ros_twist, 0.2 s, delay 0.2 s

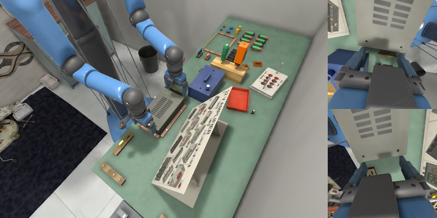R 437 -193 74, -1 0 -100, 100 1 -1, 94. L 435 71 73, 0 -1 -100, -100 0 0, 94. Base. Camera 782 -399 780, -39 39 -83, 80 59 -9

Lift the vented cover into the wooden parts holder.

right_twist: {linear: {x: -0.003, y: 0.039, z: -0.005}, angular: {x: 0.00, y: 0.00, z: 0.00}}
right_gripper: {position: 0.094}
left_twist: {linear: {x: 0.003, y: -0.039, z: -0.002}, angular: {x: 0.00, y: 0.00, z: 0.00}}
left_gripper: {position: 0.094}
cmd_vel: {linear: {x: 0.000, y: 0.000}, angular: {z: 0.00}}
